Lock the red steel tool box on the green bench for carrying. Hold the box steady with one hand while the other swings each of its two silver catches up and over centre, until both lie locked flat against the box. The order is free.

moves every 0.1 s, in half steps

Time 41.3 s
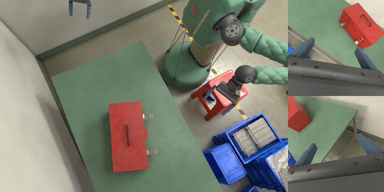C573 R409792465487563423406518530110e471831593 L596766315450567445423496564110e748747356

R501498503500500500460 L501496503500500500460
R505498493500500500460 L499500497502500501500
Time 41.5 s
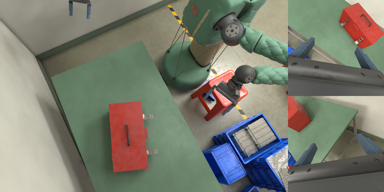C573 R409792465487563423406518530110e471831593 L596766315450567445423496564110e748747356

R514496477501498503460 L492508492506498502500
R525496454505494504460 L483520482508496506500
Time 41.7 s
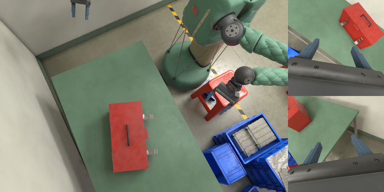C573 R410792462487563424406516529071e470831591 L595767314450568446423493563076e747748355

R537498431506492507460 L475532472512494507500
R545498412508492508460 L470540464516494509500
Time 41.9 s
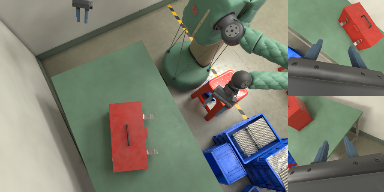C573 R414792453488565425404513526031e468831586 L591771310449569448422488561070e745749352

R550498404508492508460 L466542462520494510500
R554494401507490509478 L466544462519494512500
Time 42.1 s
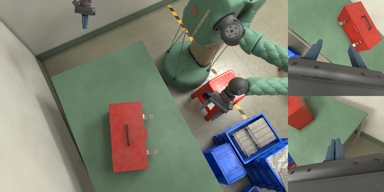C573 R420792442489567427403510524000e465830579 L587776306447571453421480558070e742751348

R553496403507490509500 L465542464519494512500
R550498406507490509500e480492407 L465542464520492510500
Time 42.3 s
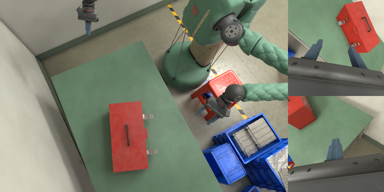C573 R425792432489569428402506520000e463829570 L584781301445572457421473555070e739754344

R548498405508490508500e483494404 L462542465520492510500
R549502401508490508500 L461542462520494510500
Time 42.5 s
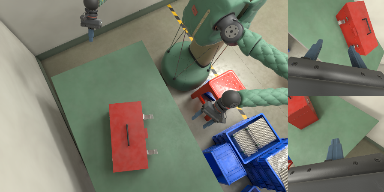C573 R430792421490571430401502516000e461828560 L579787297444573461420466550070e735757340

R550500406507490509500 L463540463517494511500
R550500406507490509500 L464540466517494511500
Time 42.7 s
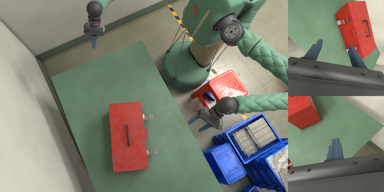C573 R436793410490572432401498513000e460826551 L575792292442573464421459545070e732759336

R548500405507490509500 L464540468518492509500
R549502403508490508500 L461542464520492510500
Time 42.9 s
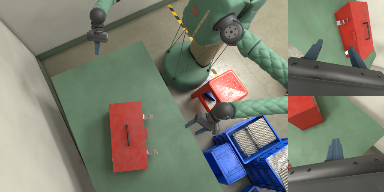C573 R441793399490574434401495509000e459824542 L571796289440574468421454540070e729762333

R549504401510492508500 L461542464519494512500
R549504401509492510500e507482395 L461542464519494512500
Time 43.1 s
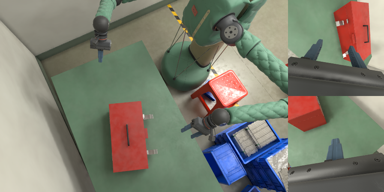C573 R446794388490576436401492506000e459821531 L567802284438573472422447535070e725766329

R548504405507490509500 L462542467518492509500
R546506404507490509500 L459540468520492510500
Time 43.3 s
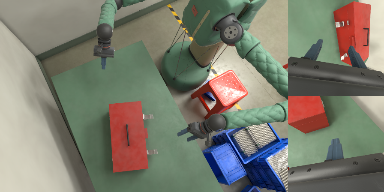C573 R451795377490578438401488501000e460819521 L562807280436573475423442528070e721769326

R544510404507490509500 L459540468519494512500
R547510402507490509500 L459540468517494511500
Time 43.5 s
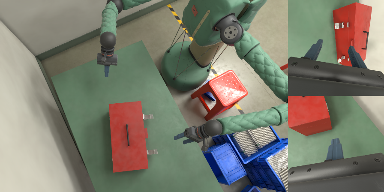C573 R455797367489579440401485497000e461816512 L558811276433572479426437522070e717773323

R546514404508490508500 L458542470518492509500
R545516402508490508500e532480396 L458542470520492510500
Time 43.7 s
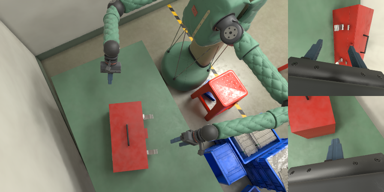C573 R460799356489581442402482493000e463813502 L553817273432571482427433515070e713777320

R540520402507490509500e537486399 L458540472519492512500
R539524406507490509500 L457540474517494511500
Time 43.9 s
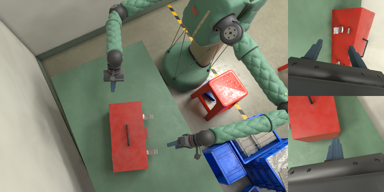C573 R465802345489582444403479488000e467811492 L548821269429569486430429509070e709781318

R536530407507490509500 L453542476518494509500
R528538416505492509500 L456538480518494509500
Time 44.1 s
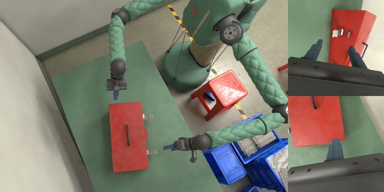C573 R467805337489583446404477485000e471809483 L544825267427568488432427504070e704786315

R519542432506494507500 L460532486516494509500
R511538453504494506500 L468522493510494506500
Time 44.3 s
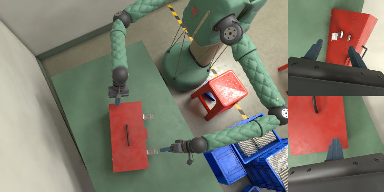C573 R470811327488585448405475482000e474808476 L539830265425566491434425496070e700790314

R505530472502496505500 L477514499508496506500
R500518489501498503500 L488504502
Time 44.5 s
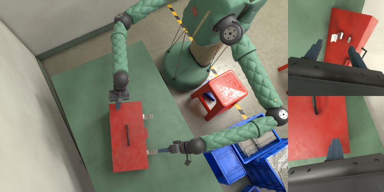C573 R470814324487585449406473480000e476808473 L537832264424565492436424493070e698792313

L495498502
R501498503 L499496502
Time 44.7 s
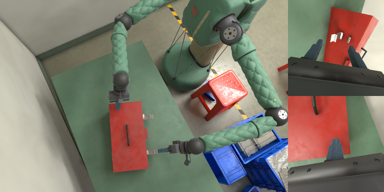C573 R470815324487585449406473480000e477808472 L536832264424564492436424493070e698792312

hold
hold
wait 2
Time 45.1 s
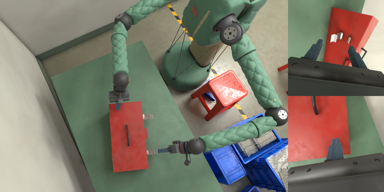C573 R470815324487585449406473480000e477809472 L536832264424564492436424494070e698793312

R502492505 L502492505
R501492507
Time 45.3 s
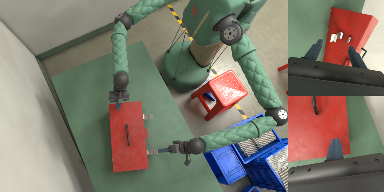C573 R470814324487585449406473480000e477808473 L536832264424564492436424494070e698792312

hold
hold
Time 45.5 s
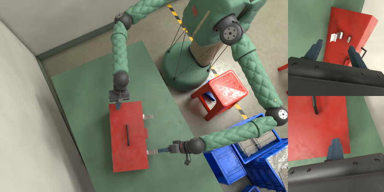C573 R470814325487585449406473480000e476808473 L536832264424564492436424494070e698792313

hold
R500514504 L478526502500500506500
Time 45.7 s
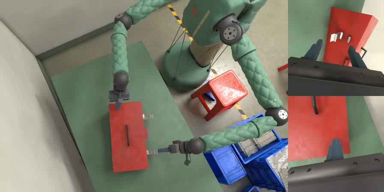C573 R470814324487585449406473480000e476808473 L536832264424564492436424494070e698792313

R500530506 L454552501499500513500
R498536504 L438542498498498514500
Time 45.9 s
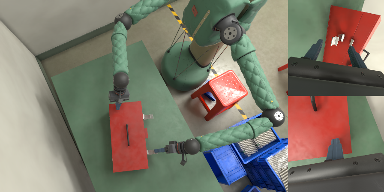C573 R470819325487585449406473480000e476810474 L530839264421560492440420494070e694796311

R499530502e513526490 L439502496498498514500
R503522503 L455464499498500510500
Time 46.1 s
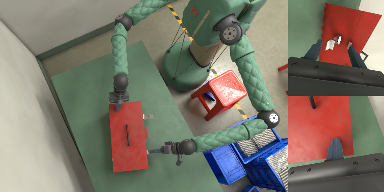C573 R470822325487585449406474480000e477813474 L523839263418556491444417494070e690800310

R503516503 L476442501
R503514503 L480440502500500489500e455510488
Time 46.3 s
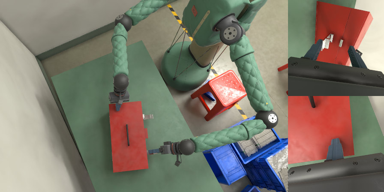C573 R470822325486584448406473480000e477814474 L522832263418556491444417494070e688801310

R503518503 L472452499502500475500e425522482
R503520503 L464466498503500467500e404528480
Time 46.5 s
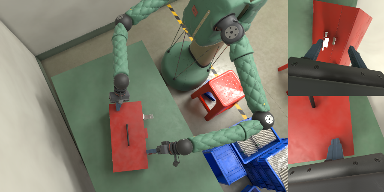C573 R470822325486584448406472480000e477814474 L519828263422562492438422494070e682802308

L464484498504500463500
R503522503 L470492499503498460500
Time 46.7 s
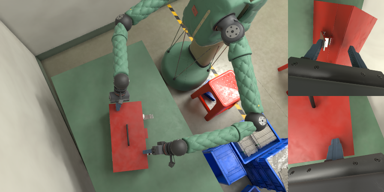C573 R470822325486584447406472480000e477814475 L515827263431572493428431493070e672804306

L478496500503498460500
L482496501504500463500
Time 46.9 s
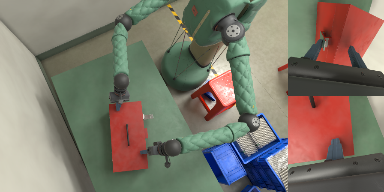C573 R470822325486584447406472481000e477814475 L513827262443582494419443491070e662805305

L487498501504500465500
L491498501503500467500
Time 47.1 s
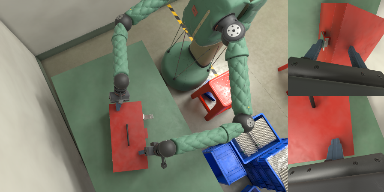C573 R470822325486584447406472481000e477814475 L511827262457590495411456491070e654805304

L497500503503500473500
L501508503502500479500
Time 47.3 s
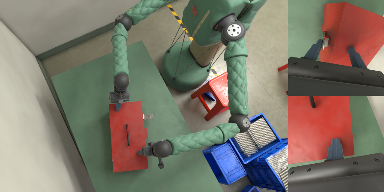C573 R470822325486584447406472481000e477814475 L511827262465594496407465490070e648804304

L503514503502500486500
L501524503500500489500
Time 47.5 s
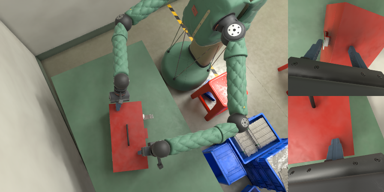C573 R470822325486584447406472481000e477814474 L511827262468595496406468490071e646803304

L499530502
hold
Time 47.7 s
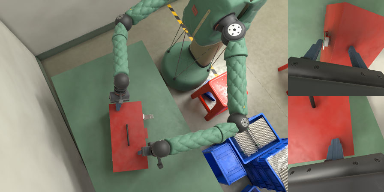C573 R470822325486584447406472481000e477815474 L511827262468595496406467490071e645803304

L499530502501500492500
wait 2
L497530503502500490469
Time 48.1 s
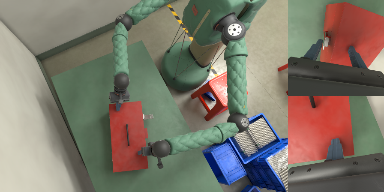C573 R470822325486584447406472481000e477815474 L511827262467594496406467490071e645804304

L495532502
L493532501
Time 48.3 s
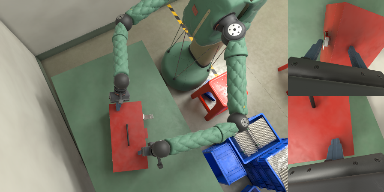C573 R470822325486584447406472481000e477815474 L511827262467594496406467490069e645804304

L493532501
hold
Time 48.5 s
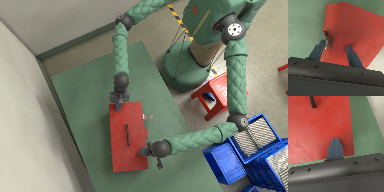C573 R470822325486584447406472481000e477815474 L511826262467594496406467490055e644804304

L493538501
hold
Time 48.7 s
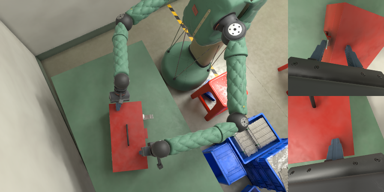C573 R470822325486584447406472481000e477815474 L511826262468595497406467490052e644804304

hold
L493538501
L495530502501498492518
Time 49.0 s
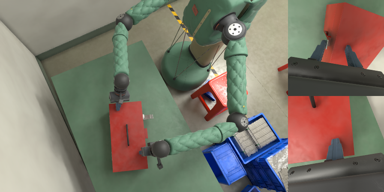C573 R470822325486584447406472481000e477815474 L511826262468595497406468490052e644804304

L506506502
L521484507500500494500
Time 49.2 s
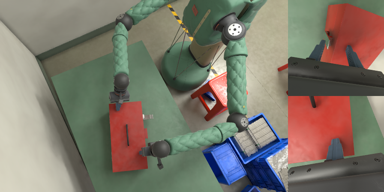C573 R470822325486584447406472480000e477815474 L512826262470595497405469490067e644803304

L540474514498500504500
L560468527498498514500
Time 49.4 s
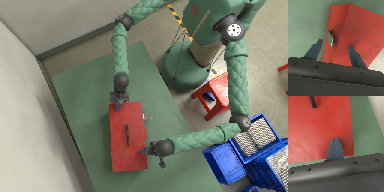C573 R470822325487584448406473480000e477814474 L516824263467594496406467490070e648803304

R501522503 L575478550498498521500
L569490574497500523500
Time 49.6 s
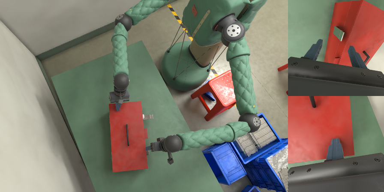C573 R470822325486584448406472480000e477814474 L524822269459591495409459490070e661801304

L554502589498502525500
L536510601497502527500
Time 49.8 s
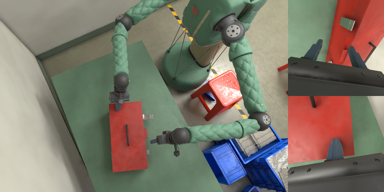C573 R470822325486584448406472480000e477814475 L529823279451587494414450491070e675799306

L523516607498500525500
L514520607500500526500
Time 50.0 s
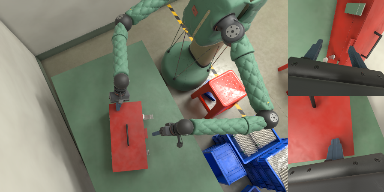C573 R470822325486584447406472480000e477814475 L531824288445583493417444491070e685797308

L505522608499502528500
L502524607497502527500
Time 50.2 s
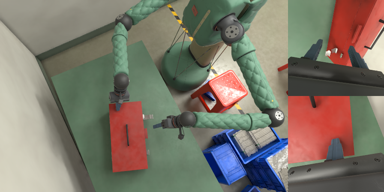C573 R470822325486584447406472480000e477814475 L531827299437577493423436492070e692794310

L497524602498500525500
L495522591500500522500
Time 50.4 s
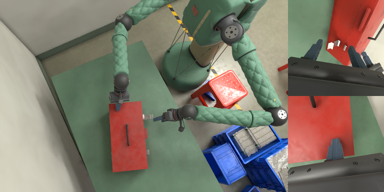C573 R470822325486584447406472480000e477814474 L531830312428569492431428492070e696792312

L496516568499502517500
L497510544500502511500
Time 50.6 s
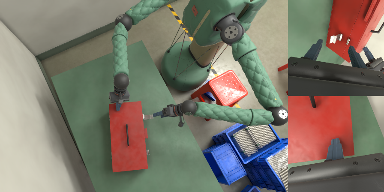C573 R470822325486584447406472480000e477814474 L531832318425565492435424493070e697792312

L499504523
hold
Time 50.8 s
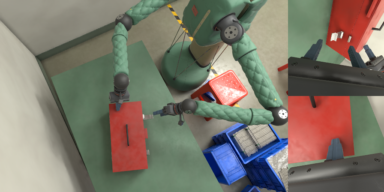C573 R470822325486584447406472480000e477814474 L531832320424564492436424493070e698792312

R502522501
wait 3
L499498502
L499500502
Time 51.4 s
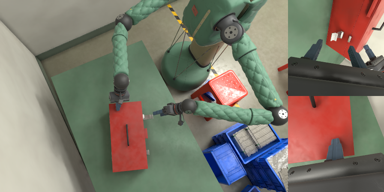C573 R470822325486584448406472480000e477814474 L530832320424565492436424493070e697792312

hold
hold
